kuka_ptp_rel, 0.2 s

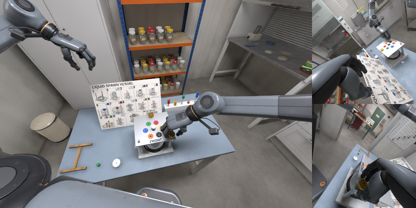R joints 89 68 -107 117 -46 34 109, 373 -20 200, -2 5 -100, -21 98 6, 35, tips 16 21 123, 26 72 125, 6 72 125, -13 42 60. L joints 62 95 -58 69 -43 89 102, 523 420 412, 0 0 -100, -33 94 0, 40, tips 16 -18 123, 26 -75 125, 6 -75 125, -13 -40 67. Torso joints 718. Base. Head 10 48. Camera 127 12 671, 66 12 -74, 18 -98 0

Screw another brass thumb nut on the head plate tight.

R: PTP_REL {A1 -2.48, A2 -7.82, A3 4.89, A4 -9.86, A5 3.43, A6 19.03, A7 -19.66}
R: SET_thumb({thumb_x 1.0, thumb_y 1.2, thumb_z 0.0})
R: SET_ring({ring_x 0.1, ring_y -0.7, ring_z 1.5})
L: PTP_REL {A1 0.04, A2 0.00, A3 0.01, A4 0.09, A5 -0.04, A6 -0.03, A7 0.10}
L: GRIP(40.3)
